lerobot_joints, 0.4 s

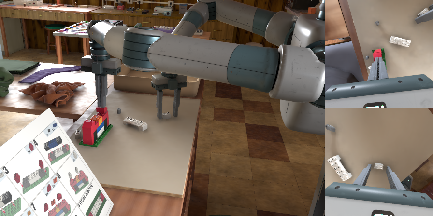R joints 102 35 -119 116 -91 65 131, 526 -168 32, 1 1 -100, -80 -60 -1, 58. L joints 94 3 -97 55 95 -87 -35, 734 -9 115, 1 3 -100, -100 -6 -1, 3. Torso joints 631. Base. Camera 254 974 580, 23 -89 -41, -96 -26 3
{"right_j1.pos": 102.3, "right_j2.pos": 35.2, "right_j3.pos": -119.3, "right_j4.pos": 116.2, "right_j5.pos": -90.7, "right_j6.pos": 65.5, "right_j7.pos": 131.4, "right_grip.pos": 45, "left_j1.pos": 93.7, "left_j2.pos": 2.9, "left_j3.pos": -97.0, "left_j4.pos": 55.2, "left_j5.pos": 95.5, "left_j6.pos": -87.5, "left_j7.pos": -34.6, "left_grip.pos": 2, "t1.pos": 631.2, "forward.pos": 0.0, "left.pos": 0.0, "turn_left.pos": 0.0}

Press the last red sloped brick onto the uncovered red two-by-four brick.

{"right_j1.pos": 102.3, "right_j2.pos": 35.1, "right_j3.pos": -119.2, "right_j4.pos": 115.5, "right_j5.pos": -90.2, "right_j6.pos": 65.6, "right_j7.pos": 130.7, "right_grip.pos": 45, "left_j1.pos": 93.3, "left_j2.pos": 2.4, "left_j3.pos": -96.4, "left_j4.pos": 54.0, "left_j5.pos": 94.9, "left_j6.pos": -87.7, "left_j7.pos": -35.3, "left_grip.pos": 5, "t1.pos": 628.3, "forward.pos": -0.3, "left.pos": 0.0, "turn_left.pos": 0.0}
